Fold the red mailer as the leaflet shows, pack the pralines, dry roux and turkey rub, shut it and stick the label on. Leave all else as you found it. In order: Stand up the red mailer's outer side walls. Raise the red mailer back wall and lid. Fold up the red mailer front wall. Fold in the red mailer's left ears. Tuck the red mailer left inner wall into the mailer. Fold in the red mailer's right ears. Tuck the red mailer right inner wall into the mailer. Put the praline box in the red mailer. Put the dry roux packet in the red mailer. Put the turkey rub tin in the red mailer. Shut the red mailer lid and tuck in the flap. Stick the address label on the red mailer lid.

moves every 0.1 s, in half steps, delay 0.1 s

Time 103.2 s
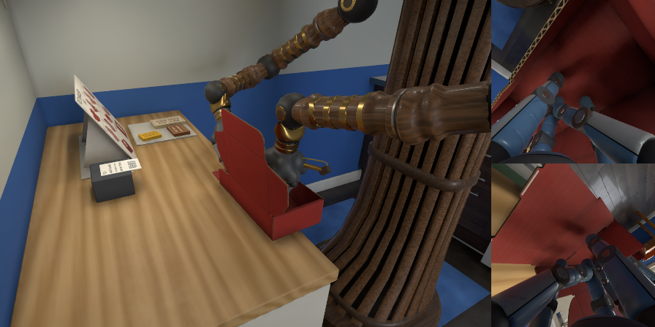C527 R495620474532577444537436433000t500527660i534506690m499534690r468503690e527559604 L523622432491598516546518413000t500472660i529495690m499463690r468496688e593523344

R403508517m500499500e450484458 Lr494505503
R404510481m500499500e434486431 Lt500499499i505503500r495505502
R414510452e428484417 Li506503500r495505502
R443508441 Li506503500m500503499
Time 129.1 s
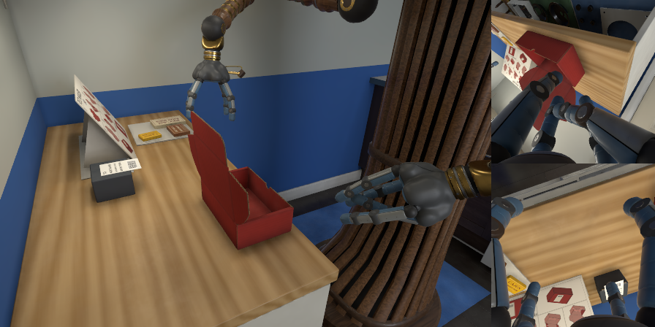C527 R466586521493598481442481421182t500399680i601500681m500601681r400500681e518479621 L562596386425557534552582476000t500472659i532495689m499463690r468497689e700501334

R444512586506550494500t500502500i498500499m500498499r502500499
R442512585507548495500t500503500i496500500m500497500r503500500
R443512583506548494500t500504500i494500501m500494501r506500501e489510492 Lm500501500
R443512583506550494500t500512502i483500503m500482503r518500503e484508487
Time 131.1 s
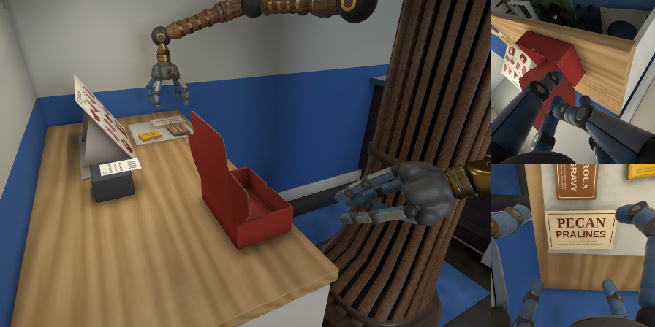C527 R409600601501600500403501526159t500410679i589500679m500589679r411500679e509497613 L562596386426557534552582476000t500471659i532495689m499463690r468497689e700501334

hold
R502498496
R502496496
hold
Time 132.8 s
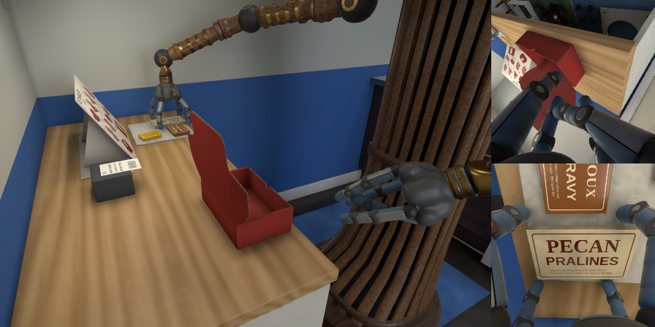C527 R409622600500600500403500525161t500410679i590500679m500590679r410500679e507511608 L562596386426557534552582476000t500471659i532495689m499463690r468497689e700501334

Rt500512500i488500500m500488500r513500500
Rt500509500i488500500m500488500r513500500
Rt500505500i488500500m500488500r512500500
Rt500503500i488500500m500488500r512500500
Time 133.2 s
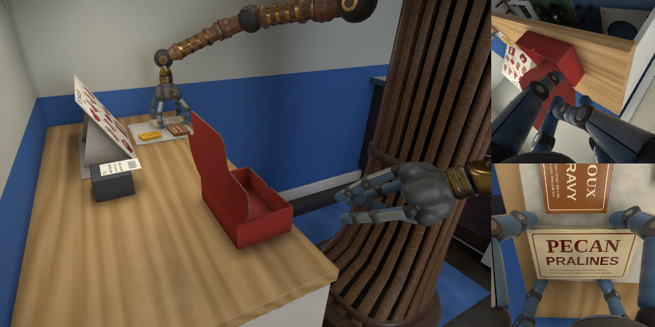C527 R409622600500600500403500525135t500422679i578500679m500577679r424500679e507511608 L562596386426557534552582476000t500471659i532495689m499463690r468497689e700501334

Rt500505500i501500500m501500500r499500500
Rt500498500i495501500m501496500r504500500
Rt500505500i485501499m502486499r513499499
Rt500511500i475501497m502476497r523498497
Rt500513499i476502497r522498497
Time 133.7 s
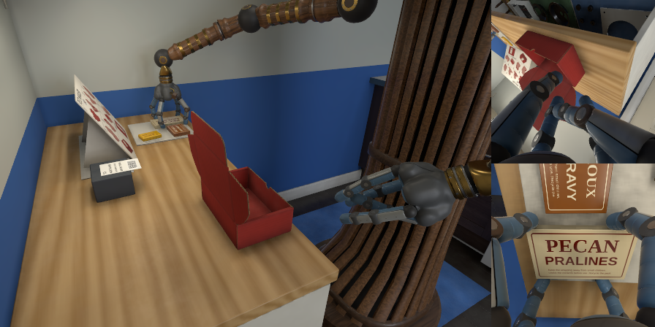C527 R409622600500600500403500525131t500422679i574499679m499572679r428501679e507511608 L562596386426557534552582476000t500471659i532495689m499463690r468497689e700501334

Rt500513499i478504497m504480497r519497497
Rm505481497r518496497
Ri479505497m506481497r519495497
Ri479506497r519494497
Rm507481498
Rm507481497r518493497
R504498500
Ri479507497m508481497r518492497
hold
Ri479508497m509481497r519491497
hold
Rr518490497
R504478500
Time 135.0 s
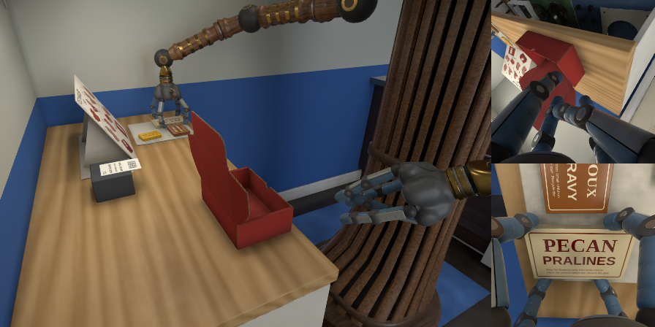C527 R409622600500600500403500525126t500423679i572497678m497569679r431501678e507511609 L562596386426557534552582476000t500471659i532495689m499463690r468497689e700501334

R504444500i479509497m510481497r518489497
R505424496e494456499
R506424489i478509497m511481497r518488497e493456496
R517432473500498500500e496460500
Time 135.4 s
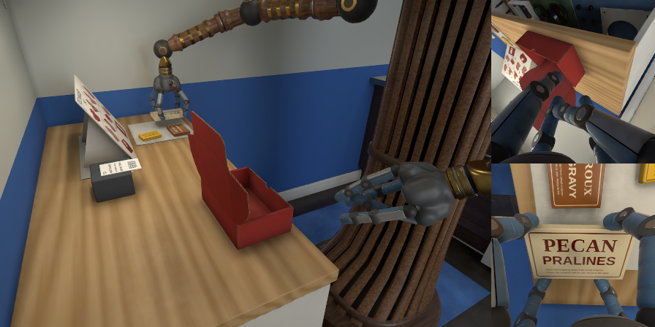C527 R410611599500600501403500525126t500423679i572497678m497569679r431501678e508505612 L562596386426557534552582476000t500471659i532495689m499463690r468497689e700501334

R530438448e501452503
R541446427i478510497m512482497r518487497e502452501
R547454416e495456493
R549468411498498499500e492468489
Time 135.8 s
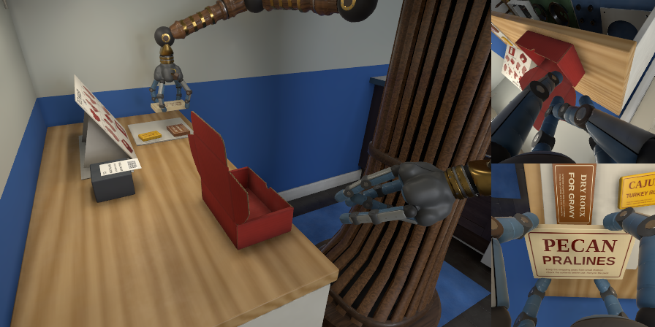C527 R416598587499600501403499525127t500423679i572497679m497569679r431500678e512492616 L562596386426557534552582476000t500471659i532495689m499463690r468497689e700501334

R549478408498492499500e488478485
R549488411498480499500e482486479
R552498410499468497500i477511497m514482497r517487497e482498479
R552498410499462497500e477500474
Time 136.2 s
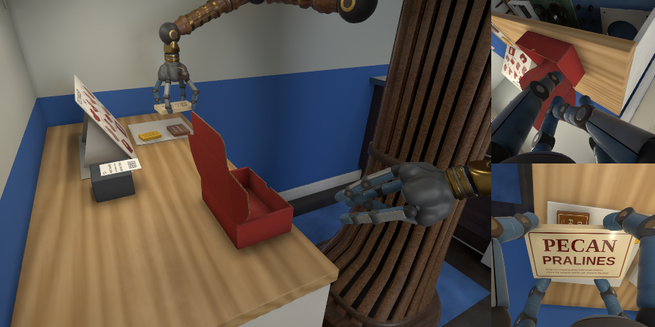C527 R427595568499600501401499514127t500423679i572497679m497569679r431500678e513484616 L562596386426557534552582476000t500471659i532495689m499463690r468497689e700501334

R552498410498460499500e475498471
R554500411498458499500e476500472
R554498411498458499500e472504467
R553498413498460499500e469504464
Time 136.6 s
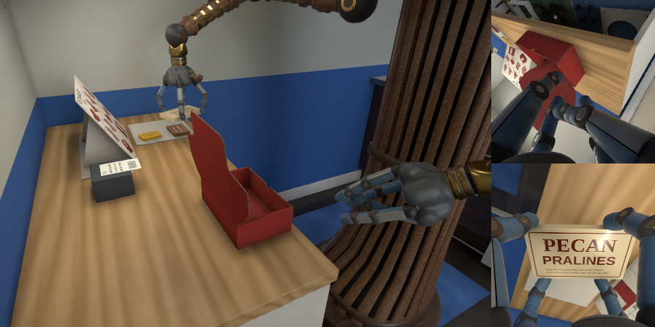C527 R438594548500600501402500483127t500423679i572497679m498569679r431500678e511482614 L562596386426557534552582476000t500471659i532495689m499463690r468497689e700501334

R553500413498460499500i478512497m514482497e469504461
R553500413498460499500e465506455
R551498412501460498500e463510451
R551498412501460498500e461508445
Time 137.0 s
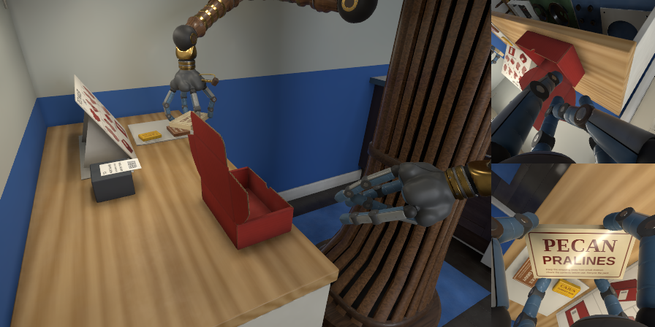C527 R449594528500600501412500453127t500423679i572497679m498569679r431500678e506480608 L562596386426557534552582476000t500471659i532495689m499463690r468497689e700501334

R553500413498460499500e462510444
R553500413498460499500e463512442
R553498413498458499500i478513497m514481497e464510440
R553498413498458499500e463510433
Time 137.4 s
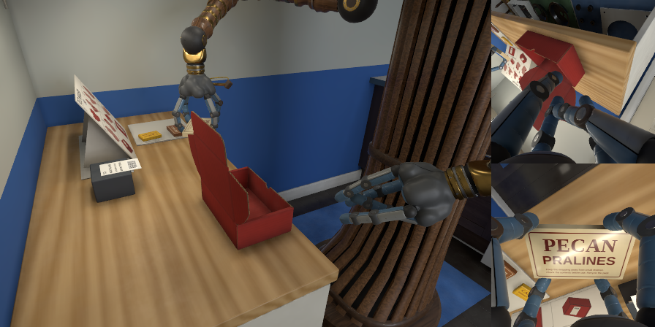C527 R460594509500600501431501428127t500423679i572497679m498569679r431500678e500481598 L562596386426557534552582476000t500471659i532495689m499463690r468497689e700501334

R552498414498460499500e463512429
R552498414498460499500e465514429
R552500414500460500500e465516421
R551500412500466500500e467518417
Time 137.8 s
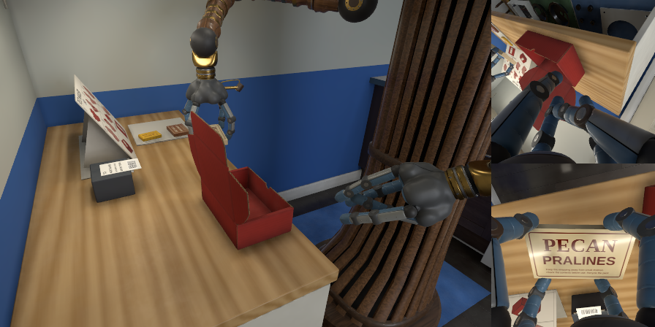C527 R471594489500600500457500410127t500423679i572497679m498569679r431500678e493481586 L562596386426557534552582476000t500471659i532495689m499463690r468497689e700501334

R550500409498478499500e470516412
R548500408498490499500i478514497
R549502406
R548504405e479522398
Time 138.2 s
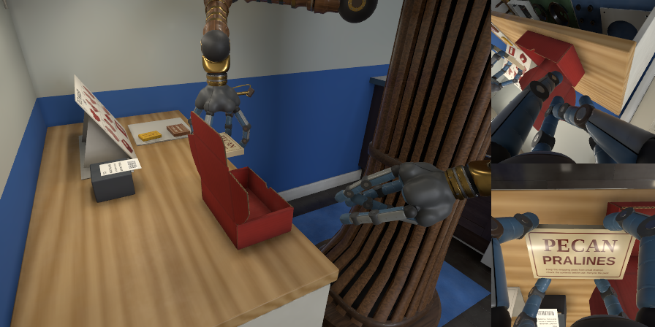C527 R482594469501600501470501405127t500423679i572497679m498569679r431500678e487483568 L562596386426557534552582476000t500471659i532495689m499463690r468497689e700501334

R545504406e483516399
R542504407e489522397
R543506410e493530401
R541508413e498530406
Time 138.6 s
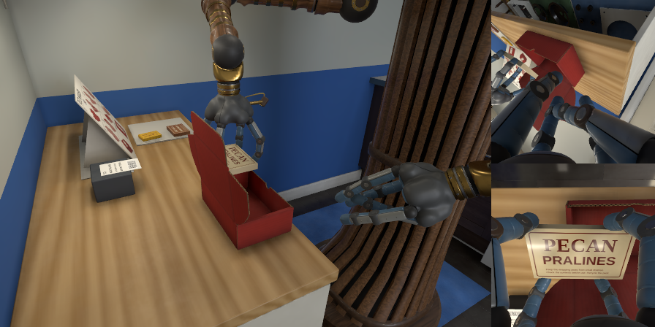C527 R491595448501600501470501405127t500423679i572497679m498569679r431501678e484486548 L562596386426557534552582476000t500471659i532495689m499463690r468497689e700501334

R536510419e502526411
R535522426e505530417
R531538433i477515497e508542421
R523536451e507538440
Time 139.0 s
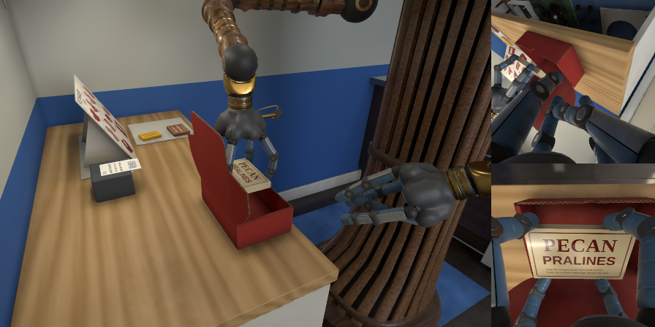C527 R499599430501600501470501405127t500423679i572498679m498569679r431501678e484491529 L562596386426557534552582476000t500471659i532495689m499463690r468497689e700501334

R510518481
hold
hold
hold
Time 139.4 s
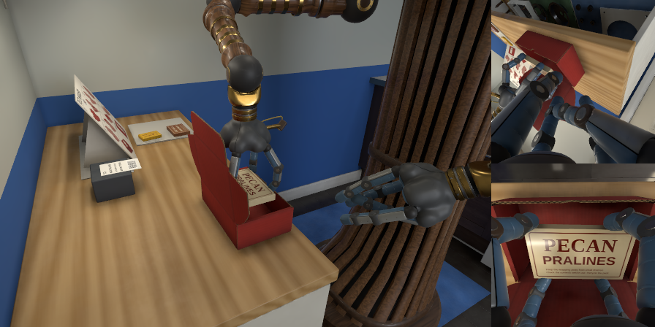C527 R501603425501600501470501405127t500423679i572498679m498569679r431501678e485495521 L562596385426557534552582476000t500471659i532495689m499463690r468497689e700501334

hold
R501500503
R500502504
hold
R500500504
hold
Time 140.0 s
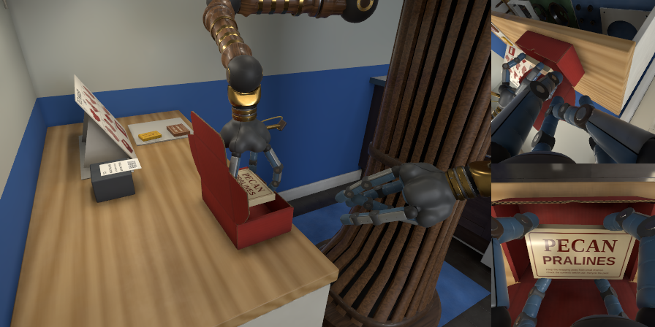C527 R501603425501600500470500405127t500423679i572498679m498569679r431501678e485495522 L562596385425557534552582476000t500471659i532495689m499463690r468497689e700501334

hold
R498532508
R495562513
R498566512e503540490
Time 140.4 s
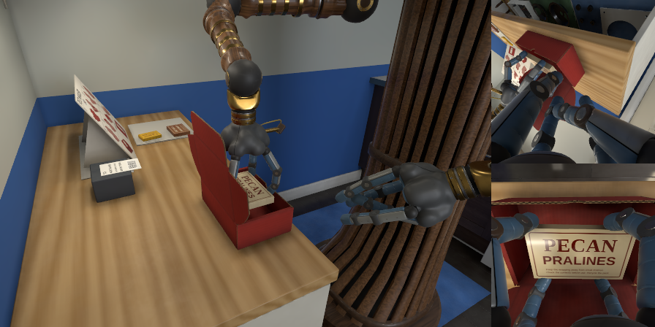C527 R500608426501600501470501405127t500423679i572498679m498569679r431501678e485497522 L562596385425557534552582476000t500471659i532495689m499463690r468497689e700501334

R500554509
R500546504499498502500
R502540505
R503532504
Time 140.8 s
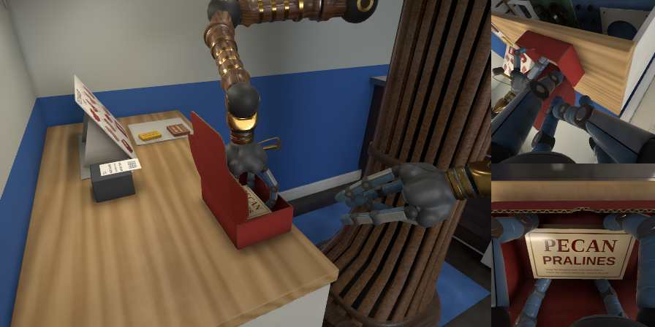C527 R499620427500600500471501404127t500423679i572498679m498569679r431501678e486504521 L562596385425557534552582476000t500471659i532495689m499463690r468497689e700501334

R501526503t500509500i482505498m505485498r513496499
R501514503t500503500i494504500m504495500r504497500
Rt500499500i501500500m500501500r499500500
R503504504t500499500m501502500
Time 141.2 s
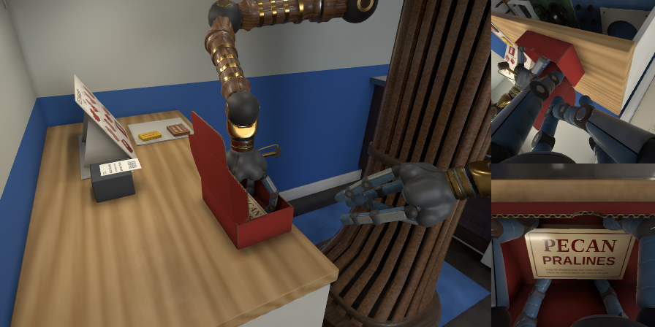C527 R499624427500600500471500404128t500423679i573497679m497570679r430501679e486508521 L562596385425557534552582476000t500471659i532495689m499463690r468497689e700501334

Rt500498500i502501500m501502500r498499500
Rt500497500i503501500m501502500r498499500
Rt500494500i507502500m502507500r493499500
Rt500494500i507503500m503512500r489498500
Ri507503500m504513500r492499500
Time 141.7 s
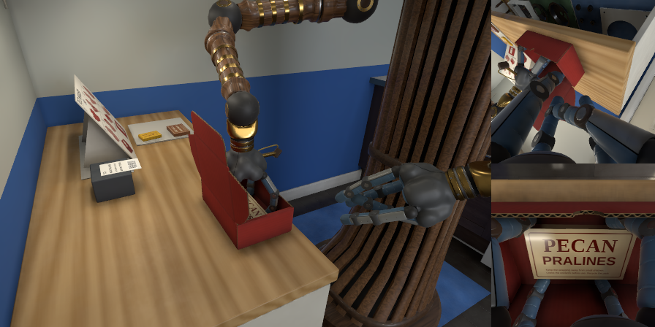C527 R499624427500600500471500404135t500418679i577498679m497573679r425501679e486508521 L562596385425557534552582476000t500471659i532495689m499463690r468497689e700501334

Rt500497500i506503500m503511500
Rm502508499
hold
Rt500499499i502500499m500503500
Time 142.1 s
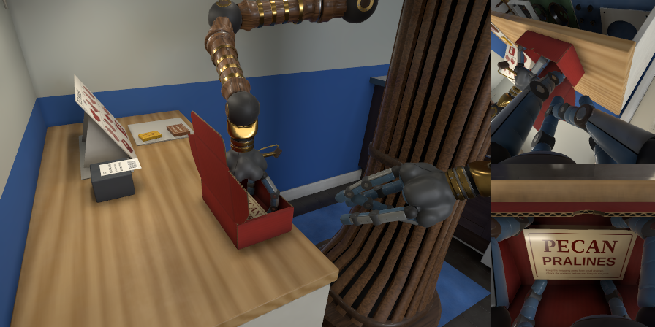C527 R499624427500600500471500404149t500415679i582502679m502584679r419500679e486508521 L562596385425557534552582476000t500471659i532495689m499463690r468497689e700501334

Rt500504500i500499500m499499501r502500501
Rt500508500i494498500m498492501r507500501
R504496502t500511500i489498500m498486500r512500500
R502458501t500511500i486499500m499484500r516500500e499478493
R499418502t500497500i504500500m500503500r495500500e495452504
R499406502t500494500i507501500m501507500r491499500e495450509
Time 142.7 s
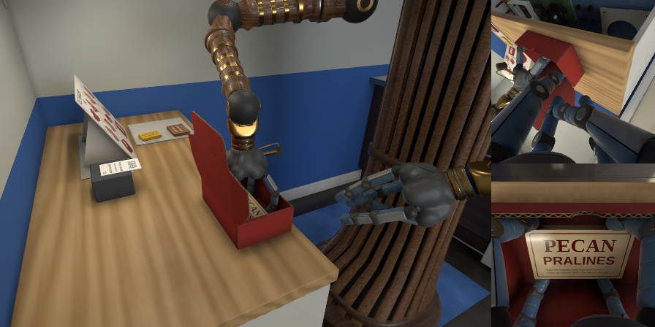C527 R500621427500600500471500404131t500424679i574499679m499574679r427501679e486506521 L562596385426557534552582476000t500471659i532495689m499463690r468497689e700501334

R503432504i508501499m501508499r490498499e498466504
R501468503i503500499m500503499r496499499
Rt500500499r500500499
Rt500501500i499500500m500499500r502500500
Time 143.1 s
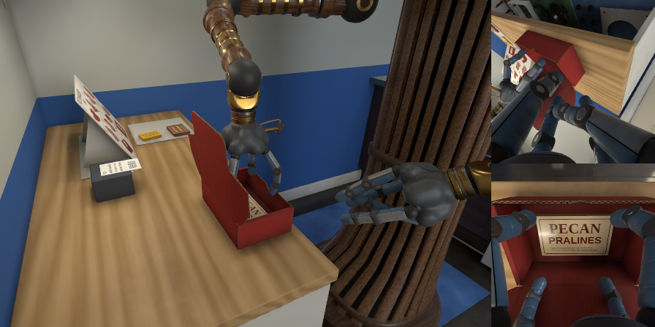C527 R500606427500600500471500404143t500419679i581500679m500582679r418500679e485496524 L562596385425557534552582476000t500471659i532495689m499463690r468497689e700501334

hold
R503500504
R499480515
R491450534
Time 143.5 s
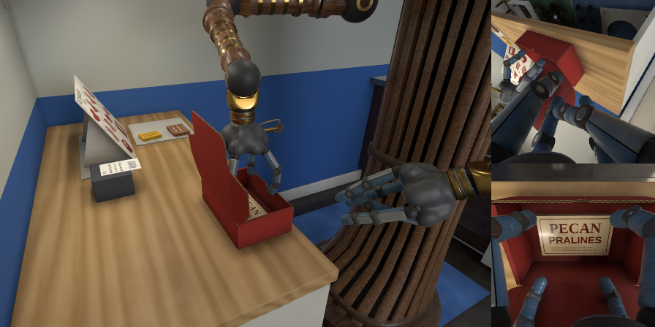C527 R500606427500600500471500404142t500420679i581500679m500581679r420500679e485496523 L562596385425557534552582476000t500471659i532495689m499463690r468497689e700501334

R483444561e494462558
R475456586m500499500e496466577
R467474600e498478594
R465488601i499500500r501500500e502490591
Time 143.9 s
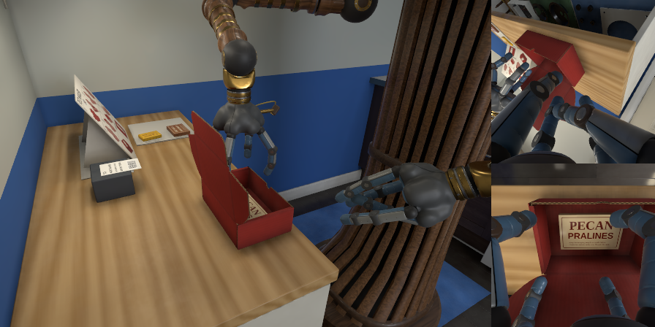C527 R496595439500600500471500404142t500420679i580500679m500581679r420500679e484488537 L562596385425557534552582476000t500471659i532495689m499463690r468497689e700501334

R463496600t500502500i495500500m500496500r504500500e506492587
R461500599t500501500i499500500m500499500r501500500e510494584
R460498601t500501500e514494584 L501500503
R458498602i500500501m500500501r500501500e518490582
